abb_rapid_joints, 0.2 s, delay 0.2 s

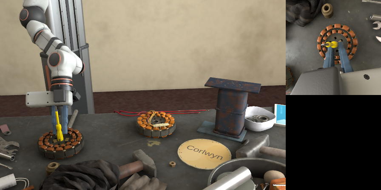R joints -8 28 73 -1 -47 62, 364 -478 53, 33 -43 -84, -80 -60 -1, 15. Torso joints 893. Camera 999 -1002 509, -51 76 -40, 84 55 -2
MoveAbsJ [-8.2,27.6,73.1,-1.5,-46.6,62.5], vmax, fine, tool0;
g_MoveTo 14.6;
Set_torso [892.9];

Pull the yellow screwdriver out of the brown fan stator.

MoveAbsJ [-9.1,28.2,75.2,-1.3,-47.7,63.0], vmax, fine, tool0;
g_MoveTo 0.0;
